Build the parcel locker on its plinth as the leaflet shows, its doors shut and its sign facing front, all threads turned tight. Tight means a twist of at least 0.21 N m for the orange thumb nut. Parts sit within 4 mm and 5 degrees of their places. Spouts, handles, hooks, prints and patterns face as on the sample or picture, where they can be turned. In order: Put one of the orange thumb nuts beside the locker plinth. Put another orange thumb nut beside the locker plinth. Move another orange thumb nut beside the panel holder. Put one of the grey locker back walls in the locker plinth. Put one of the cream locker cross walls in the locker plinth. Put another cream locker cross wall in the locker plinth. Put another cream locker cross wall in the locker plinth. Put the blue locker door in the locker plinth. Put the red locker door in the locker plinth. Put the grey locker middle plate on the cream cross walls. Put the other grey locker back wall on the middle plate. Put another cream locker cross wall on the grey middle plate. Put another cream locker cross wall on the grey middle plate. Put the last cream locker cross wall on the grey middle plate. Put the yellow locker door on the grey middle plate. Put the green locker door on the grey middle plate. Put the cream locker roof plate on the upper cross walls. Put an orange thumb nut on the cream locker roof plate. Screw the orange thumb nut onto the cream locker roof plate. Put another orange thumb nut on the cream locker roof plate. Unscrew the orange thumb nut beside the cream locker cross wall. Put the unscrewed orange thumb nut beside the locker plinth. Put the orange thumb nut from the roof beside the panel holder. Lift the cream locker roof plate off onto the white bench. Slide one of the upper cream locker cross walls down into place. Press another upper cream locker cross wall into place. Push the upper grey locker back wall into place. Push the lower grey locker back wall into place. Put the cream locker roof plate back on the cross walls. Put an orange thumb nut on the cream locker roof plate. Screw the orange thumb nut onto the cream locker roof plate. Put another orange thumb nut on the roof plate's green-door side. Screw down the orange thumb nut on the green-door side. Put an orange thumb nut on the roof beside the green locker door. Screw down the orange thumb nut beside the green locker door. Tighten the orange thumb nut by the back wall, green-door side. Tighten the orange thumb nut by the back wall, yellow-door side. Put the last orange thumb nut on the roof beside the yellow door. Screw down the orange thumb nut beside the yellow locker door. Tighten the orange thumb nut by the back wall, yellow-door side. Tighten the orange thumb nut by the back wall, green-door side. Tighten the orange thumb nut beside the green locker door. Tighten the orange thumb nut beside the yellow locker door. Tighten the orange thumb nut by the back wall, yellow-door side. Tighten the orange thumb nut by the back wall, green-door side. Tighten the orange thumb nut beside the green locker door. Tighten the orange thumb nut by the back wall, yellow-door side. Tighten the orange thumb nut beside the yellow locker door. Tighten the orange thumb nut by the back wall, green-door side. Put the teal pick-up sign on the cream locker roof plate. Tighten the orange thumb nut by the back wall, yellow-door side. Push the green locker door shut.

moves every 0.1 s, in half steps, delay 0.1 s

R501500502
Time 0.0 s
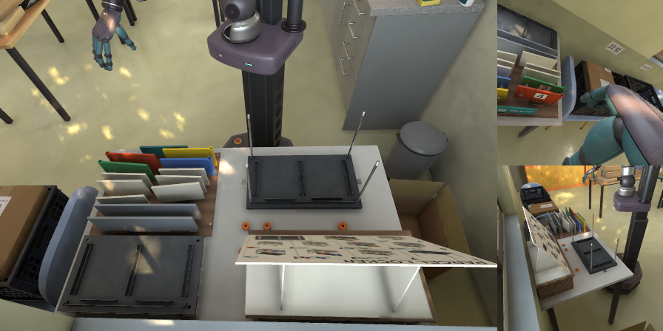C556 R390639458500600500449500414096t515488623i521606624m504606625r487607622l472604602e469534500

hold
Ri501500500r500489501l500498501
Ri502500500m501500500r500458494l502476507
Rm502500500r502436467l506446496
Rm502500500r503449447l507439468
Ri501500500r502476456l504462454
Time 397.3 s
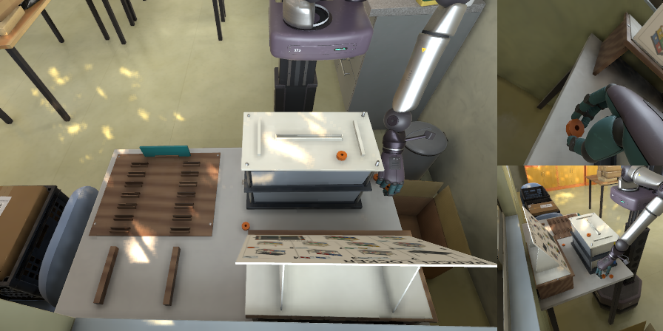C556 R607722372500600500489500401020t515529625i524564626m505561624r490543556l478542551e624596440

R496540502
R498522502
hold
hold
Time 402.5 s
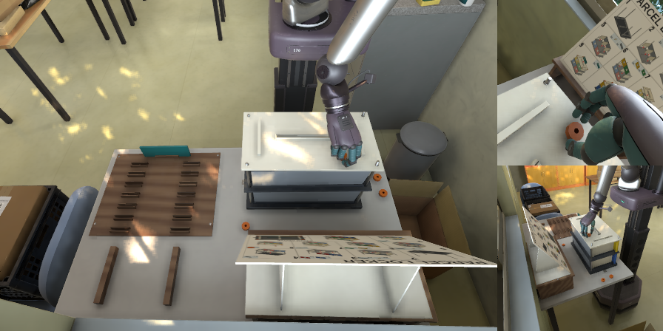C556 R559667370500600500532500405032t515523625i524570625m506570625r490540566l479539560e578535396

hold
R498500502
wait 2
Rt500506500i500495500m500496500
hold
Rt500506500i499494500m500496501
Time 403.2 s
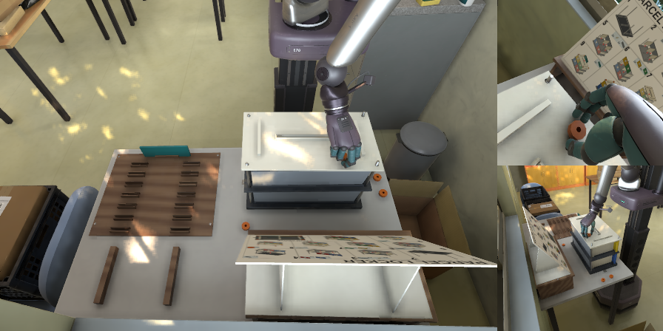C556 R559668370500600500532500405028t515525625i524568626m506568625r490540566l479539560e579535396

R498500502t500506500i499494500m500495501
Rt500501500i500494500m500501500
Rt500507498i500498499m500498499
Rt501515495i499495498m500495497r500500497l500501498
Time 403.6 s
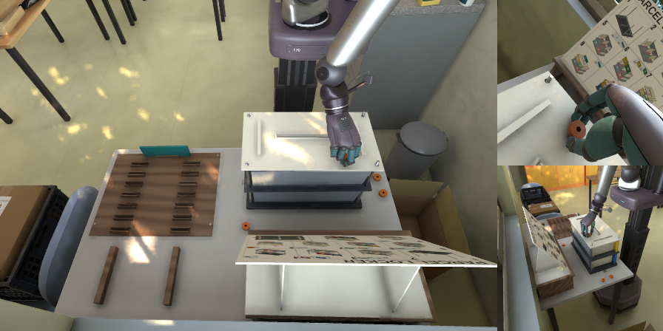C556 R559668370500600500532500405023t515526625i524563626m506566626r490540566l479539560e579535396

Rt502522493i498492497m499490496l501500497
R498490502i498490497r500500497l501500497
R498470502m499489496r500500497l501501497
R492452498t501519494m500489496r500500497l501500497
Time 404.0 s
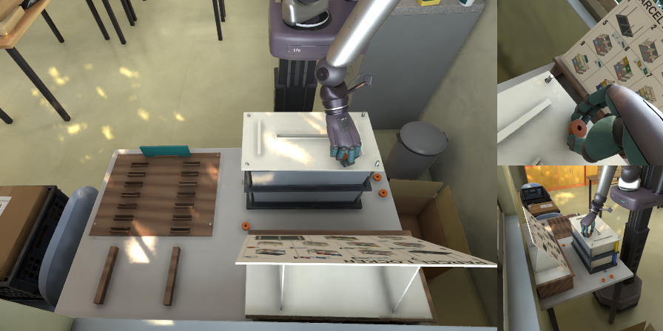C556 R559667370500600500532500405020t516530624i524563626m506566625r490540563l479539557e578533397

R482444492r500500497l500500498e461438539
R462452477500496500500r500500497l500500498e446450521
R439468461502492500500e434470493
R415486447502490500500r500501497l500501498e425494465
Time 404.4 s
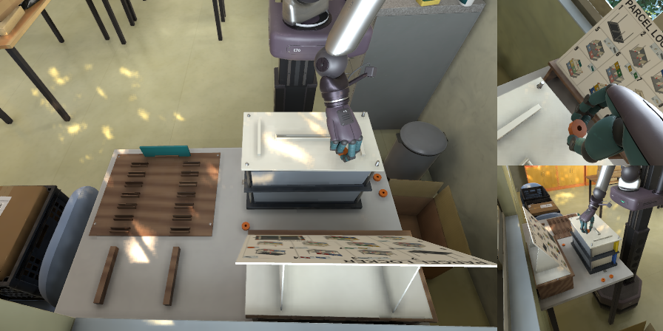C556 R555659368500600500533500405020t516530624i524563626m506565625r490540559l479540554e570525401

R399502438500488500500e421516445
R391516440500486500500e423534435
R387528444500488500500r500501499l500501499
R385538450500488500500
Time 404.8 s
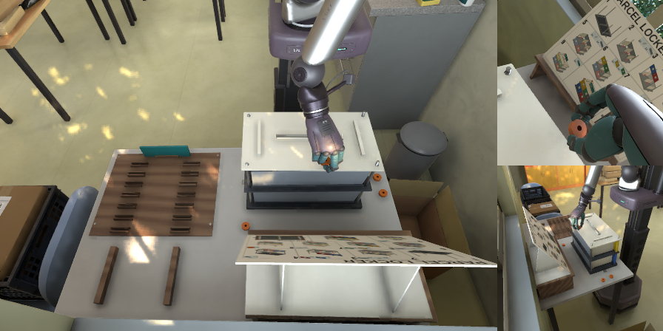C556 R539660357500600501539500408020t516530624i524563626m506565625r490541557l479540552e557529391

R383546456498488500500
R381552460498488500500r499501499l500501499
R379556466498488500500e419582437
R381558468500490500500e419586445
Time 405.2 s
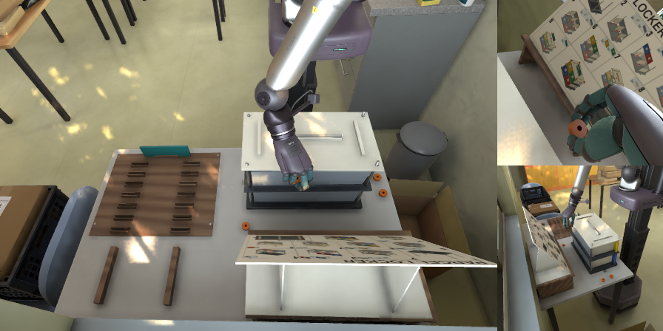C556 R520668349500600500546500411020t516530624i524563626m506565625r490542556l478542551e543541379

R382560472500488500500e419590453
R384566474500488500500
R386572476498488500500
R390578478498490500500
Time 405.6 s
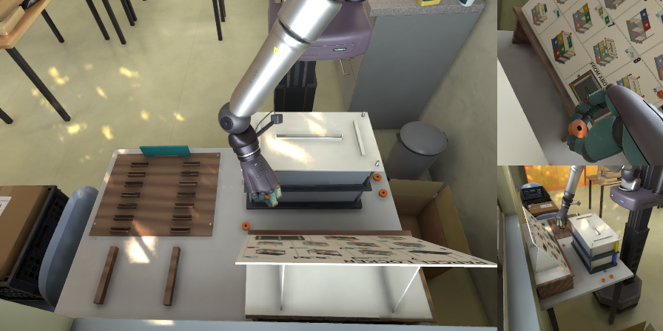C556 R500678344500600501552500415020t516530624i524563626m506565625r490542556l478542551e529556372

R394582480498488500500
R400586480500488500500
R404592480500488502500t500519494i498490496m500490496r500501500
R416600479500490502500
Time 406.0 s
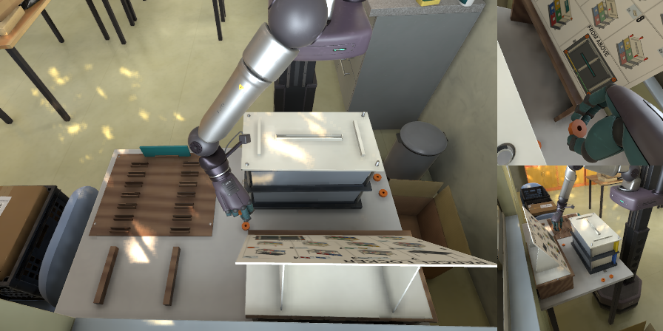C556 R482693340501600501558500418020t516530624i524563626m506565625r490542556l478542551e514574370

R432610477498492502500
R456616475
R482620476
R498610482
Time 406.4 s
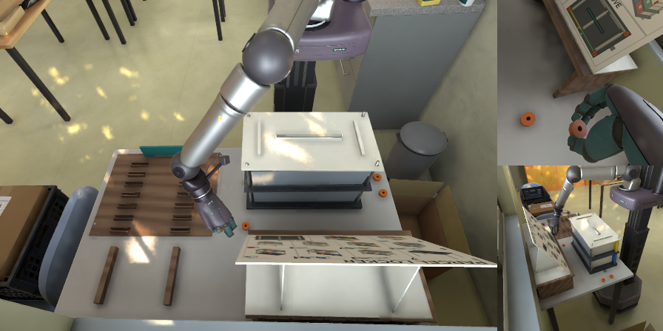C556 R471711336500600501561500421020t515529624i523563625m506565625r490543556l478542551e504595373

R506592488
R504566496
R504546500
R502528502
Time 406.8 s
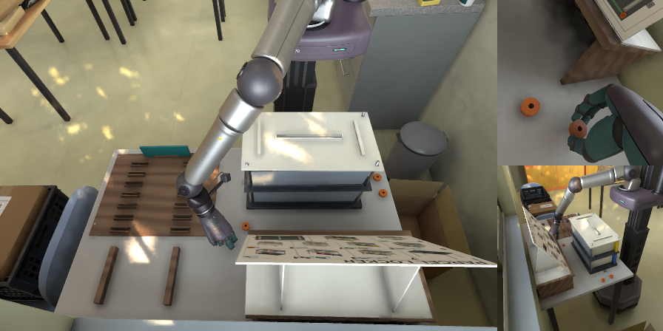C556 R471727334500600500561500421020t515529624i523563625m506565625r490543556l478542551e502608376

hold
hold
hold
hold
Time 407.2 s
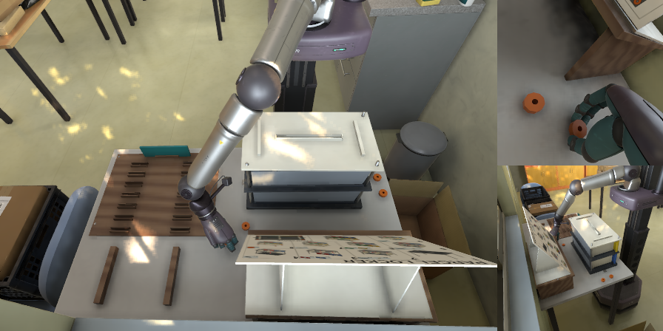C556 R471729334500600500561500421020t515529624i523563625m506565625r490543556l478542551e502610377

hold
R502498500
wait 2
Rt500510497i500495499m500495498
Rt500499500i500499500m500499500
Rt500498500i500502500m500502500
Rt500496500i499504500m500504500
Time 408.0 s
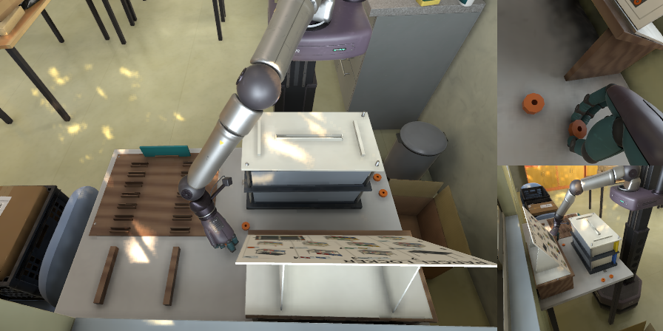C556 R472729334500600500561500421023t515527625i524563625m506566625r490543556l478542551e502610377

Rm500504500
hold
Ri500502500m500501500r500498503l500498503
Rr500497504l501497505
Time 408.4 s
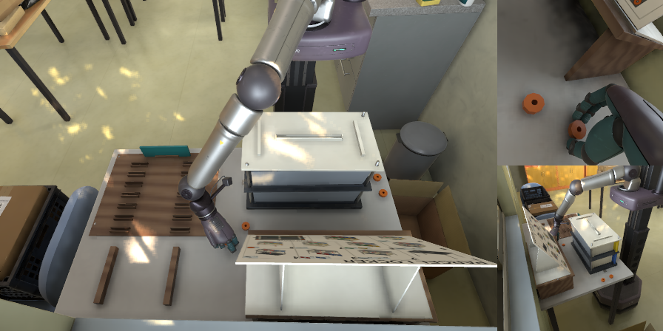C556 R472729334500600500561500421029t514525624i523567625m506570625r490543557l478542551e502610377

R502482502i501502500r500498506l500499503
R502452502l501499505
R502416500r500500502
R502390502500498500500r500500502l501499504
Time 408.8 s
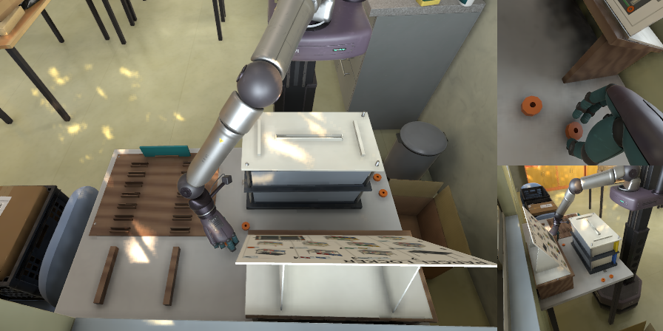C556 R472725334500600500561500421030t514524624i524569625m506570625r490540562l478540556e502607376

R502372502r500500502
R500366502r500500502
R500362502r500500502
R500364502r500500502
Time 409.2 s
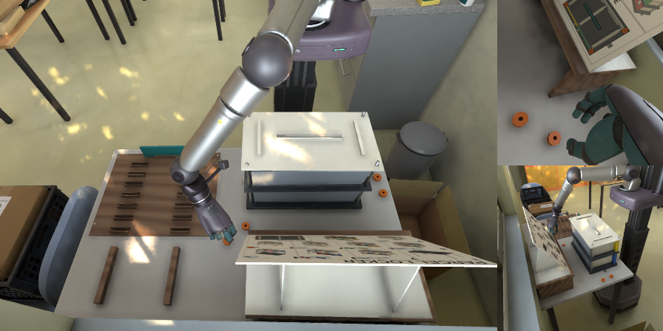C556 R471701334500600500562500421030t514524624i524569625m506570625r490540565l479539559e508585371

R502362502
R502362502
R502364502
R500364502
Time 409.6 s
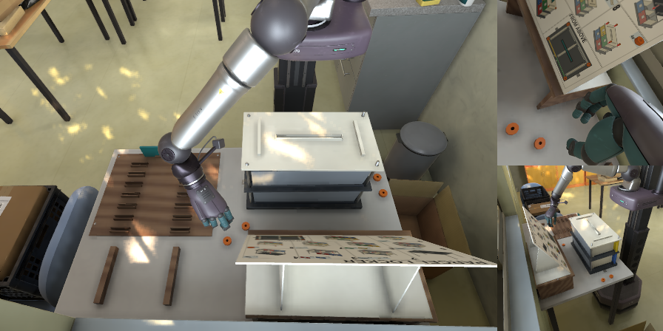C556 R472678334499600500562500421030t514524624i524569625m506570625r490540566l479539559e513567372

R500374502
R500390502
R502422502
R502456502
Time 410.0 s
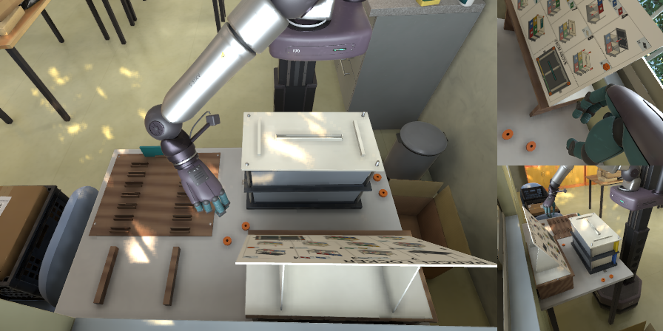C556 R472661334500600500562500421030t514524624i524569625m506570625r490540566l479539559e517556374

R502482502
hold
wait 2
Rt501499501i500502501m500499500
Rt500491501i498511502m500492496
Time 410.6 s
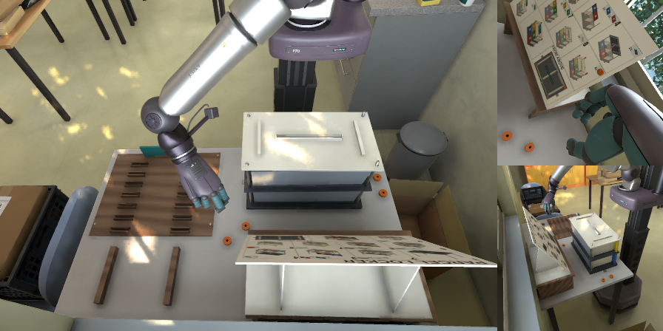C556 R472657334500600500562500421031t515524625i524570625m506570625r490540566l479539559e518553375

Rt500479502i496524502m499481479
Rt500470499i495528499m500475460
Rt501472497i495525496m501484458
Ri495514496m501494475
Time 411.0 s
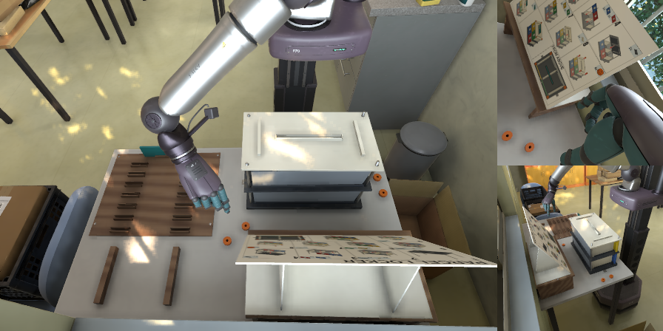C556 R472657334500600500562500421061t515496625i519599626m506544587r490540566l479539559e518553375

Rm500498491
R500498502m500500495
hold
hold
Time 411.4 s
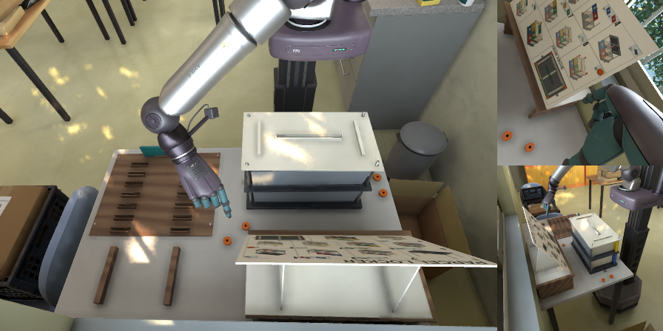C556 R472657334500600500562500421072t515488623i516606624m506544575r490540566l479539559e518553375

hold
hold
B500498500
B499492500
B498481500
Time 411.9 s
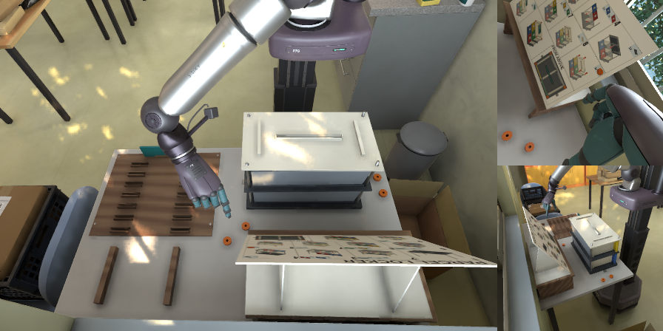C556 R471657334500600500562500421072t515488623i516606624m506544575r490540566l479539559e518553375

B497469500
B496458500
B494450500
B493442500
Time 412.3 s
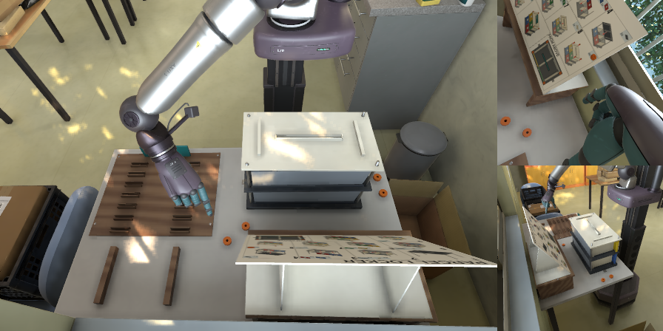C556 R455657336500600500562500421072t515488623i516606624m506544575r490540566l479539559e501553378

B493437499
B493434499
B493433500
B493433500
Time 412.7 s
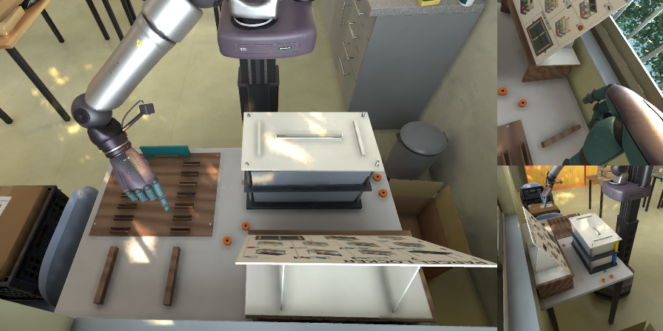C556 R427657340500600500562500421072t515488623i516606624m506544575r490540566l479539559e474553382

B493435500
B494439500
B495446500
B495454499
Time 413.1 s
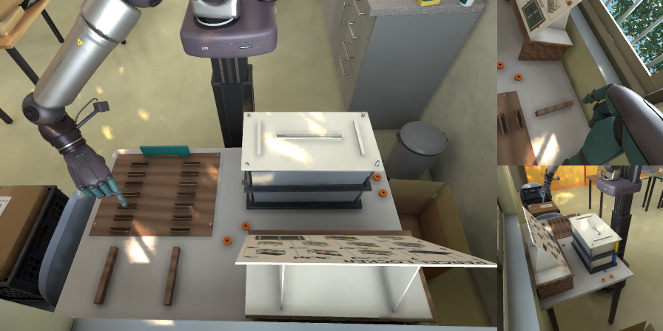C556 R401657344500600500562500421072t515488623i516606624m506544575r490540566l479539559e448553385

B496464499
B497474500
B499486500
hold
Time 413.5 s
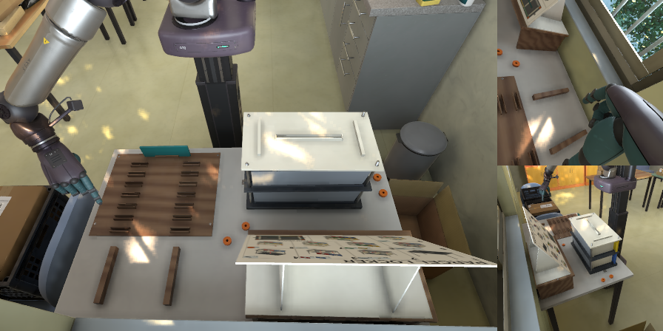C556 R389657345500600500562500421072t515488623i516606624m506544575r490540566l479539559e436553387

hold
hold
hold
hold
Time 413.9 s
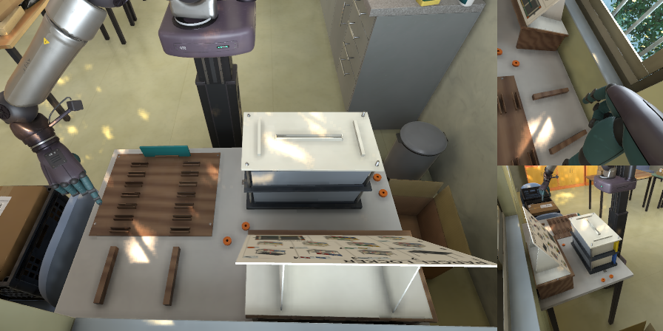C556 R390657345500600500562500421072t515488623i516606624m506544575r490540566l479539559e436553387

hold
hold
hold
hold
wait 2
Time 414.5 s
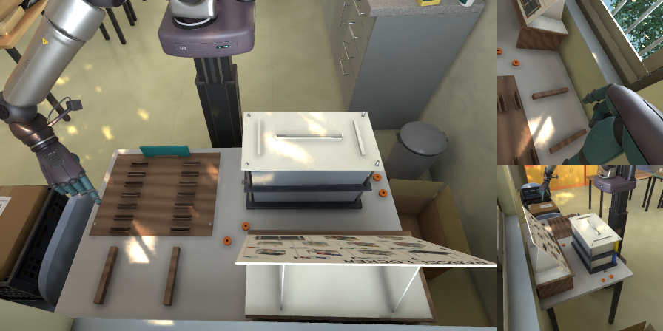C556 R389657345500600500562500421072t515488623i516606624m506544575r490540566l479539559e436553387

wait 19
R532498512500504500500t499506501i499494501
R566498521500508500500t500516501i500482498
R604498531500514500500t500516499i500483496
R626498538500516500500t500513495i500485489
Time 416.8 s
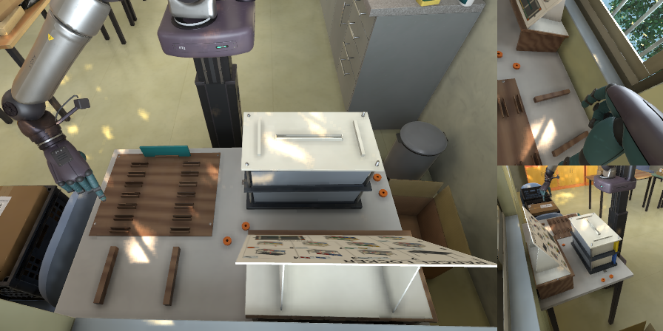C556 R398657348500600500558500419050t515501624i515589622m506544575r490540566l479539559e442548388

R635498542500518500500t500511488i501487485
R637498544500518500500t501511484i501489488
R637498544500518500500t501510488i501490494
R637500544500518500500t501512493i501493499e591450539
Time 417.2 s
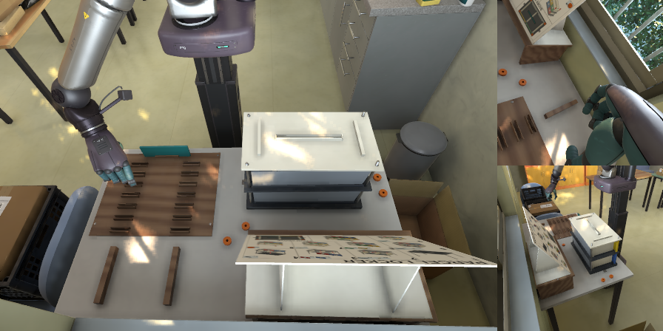C556 R420657354500600499549500413029t516516609i516574608m506544575r490540566l479539559e457538393

R637500544500518500500t499503498i500499499m500500499r500500499e591456543
R637500542500518500500t500504499i500498500r500499500e591460547
R637498542502520500500r500500501e589462553
R637498542502518498500r500500501e589466557
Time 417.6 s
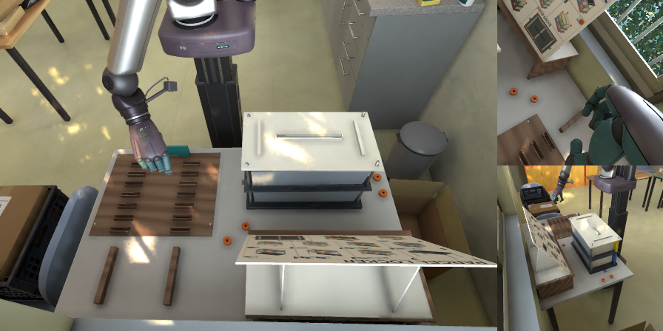C556 R444657361499600499540500408021t516522607i517571608m506544574r490540566l479539559e473531401

R635498544500518498500t501502500m500500501e591470561
R635500544500518500500t501503499i501496499m500500499r500500499e593476567
R633500544500518500500t500502500i500499500m500500501e597480573
R635500544500518500500t500503499i501496499m500500499
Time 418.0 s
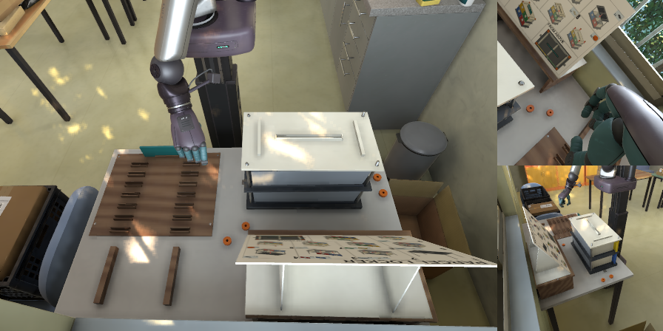C556 R467657368500600500530500404016t517525606i517568607m506544574r490540566l479539559e488526412

R633500544500520500500t500500501i500502500m500500501
R633500544500520500500t500499500
R631500542500520500500
R629502542500518500500e592512613
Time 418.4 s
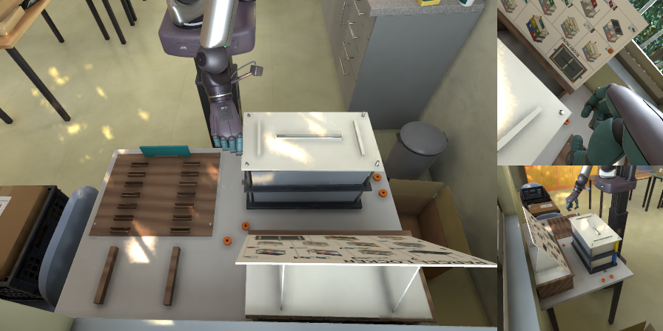C556 R487657374500600500520500402017t517525606i517569607m506544574r490540566l479539559e501525423

R627504540500518498500e590522619
R627506540500518498500e586530625
R625508540500518500500e578538631
R625508540500518500500
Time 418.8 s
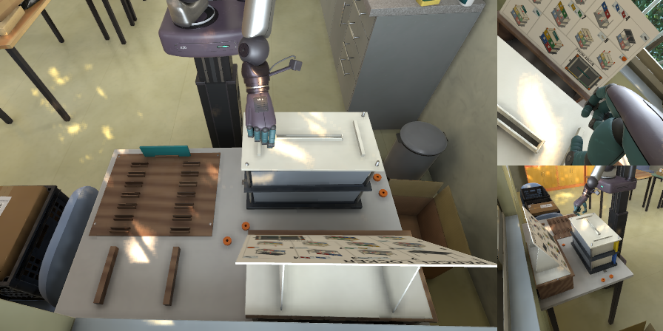C556 R512658381500600500508500400018t517524606i517570607m506544574r490540566l479539559e519529448

R621514540498518500500
R616518538498518500500
R596526531
R572528523
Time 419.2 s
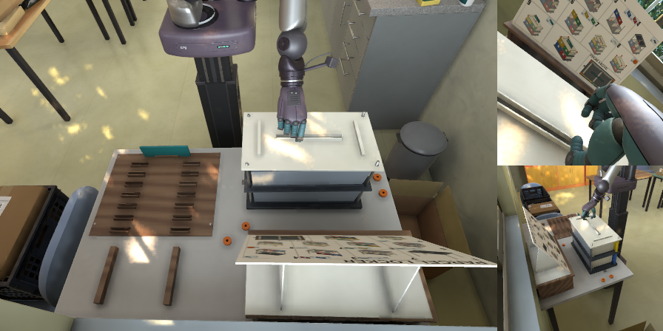C556 R532661387500600500498500400018t517524606i517570607m506544574r490540566l479539559e529540469

R540524513500502498500
hold
R504504502
R500500502500500500500
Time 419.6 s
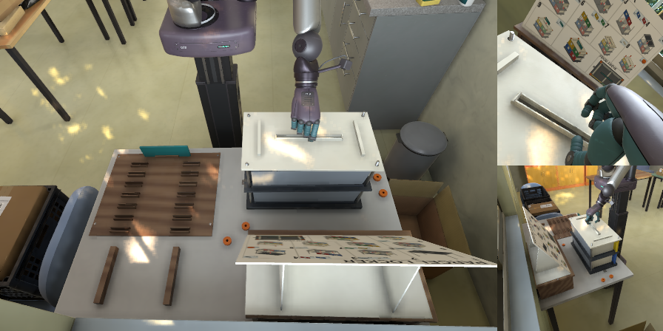C556 R537664389500600500497500400018t517524606i517570607m506544574r490540566l479539559e532544472

R498498502
R498498500
hold
hold
hold
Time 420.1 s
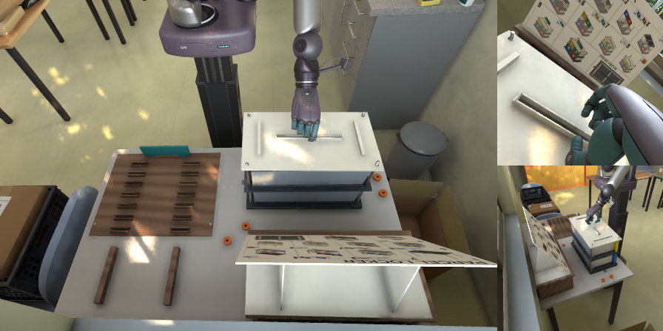C556 R537664389500600500497500400018t517524606i517570607m506544574r490540566l479539559e532544472

R496500498
hold
hold
hold
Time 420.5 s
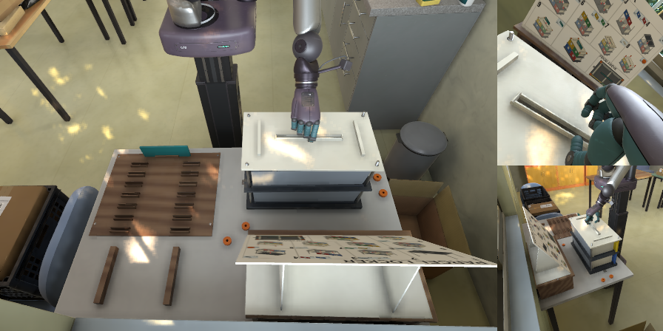C556 R537665388500600500497500400018t517524606i517570607m506544574r490540566l479539559e532544472

hold
R498510502
R500522500
R500528500
R500528500
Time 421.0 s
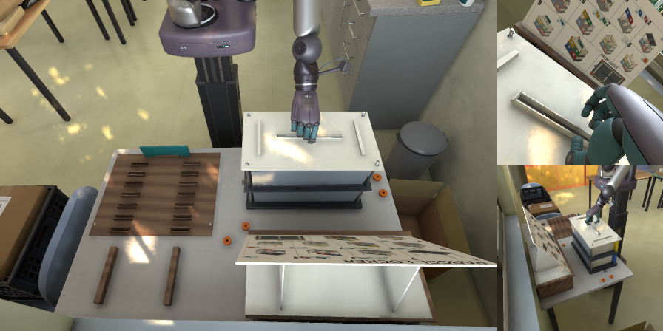C556 R537667388500600500497500400018t517524606i517570607m506544574r490540566l479539559e532546471

R498526502
R496524502
hold
R498508500
